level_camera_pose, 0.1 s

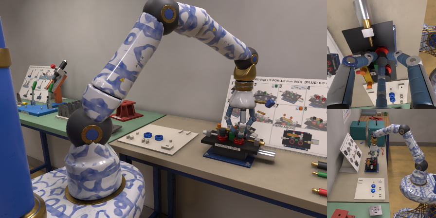R 266 290 754, -1 100 0, -95 -1 -31, 25, tips 0 -19 147, 18 10 146, -18 11 146. Base. Camera 389, 0 26 97, 100 2 0
R567572439499600500405499469025t500500500i500500500m500500500 B500500500

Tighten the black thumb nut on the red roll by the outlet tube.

R566573439499600500404499472021i499499500m501499500
